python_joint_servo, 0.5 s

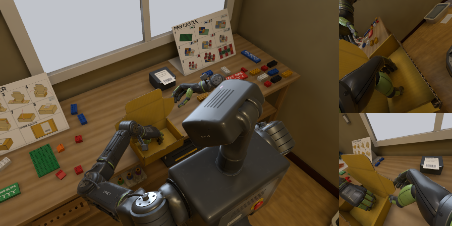R joints 28 25 1 86 72 -76 12, 548 -204 150, -10 76 -64, 99 14 1, 30, tips 15 24 125, 21 69 126, 4 69 126, -13 70 122, -28 72 109. L joints 55 20 -71 78 79 -57 -45, 480 -23 17, 7 -1 -100, 0 100 -1, 54, tips 16 -12 124, 21 -80 125, 4 -81 125, -13 -81 122, -27 -84 109. Torso joints 405. Base. Camera -212 334 1082, 57 -37 -73, -55 -84 0
right.servo_j([0.484, 0.444, 0.010, 1.499, 1.252, -1.331, 0.208])
right.gripper.move(0.030)
right.move_thumb(0.015, 0.024, 0.125)
right.move_index(0.021, 0.069, 0.126)
right.move_middle(0.004, 0.069, 0.126)
right.move_ring(-0.013, 0.070, 0.122)
right.move_little(-0.028, 0.072, 0.109)
left.servo_j([0.955, 0.346, -1.239, 1.365, 1.384, -0.990, -0.788])
left.gripper.move(0.054)
left.move_thumb(0.016, -0.012, 0.124)
left.move_index(0.021, -0.080, 0.125)
left.move_middle(0.004, -0.081, 0.125)
left.move_ring(-0.013, -0.081, 0.122)
left.move_little(-0.027, -0.084, 0.109)
torso.move(0.405)
base.move(0.000, 0.000, 0.000)

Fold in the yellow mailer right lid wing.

right.servo_j([0.238, 0.451, 0.085, 1.845, 1.153, -1.270, 0.423])
left.servo_j([0.940, 0.346, -1.239, 1.352, 1.389, -0.978, -0.809])
left.gripper.move(0.052)
left.move_thumb(0.015, -0.014, 0.124)
left.move_middle(0.004, -0.080, 0.125)
left.move_ring(-0.013, -0.082, 0.122)
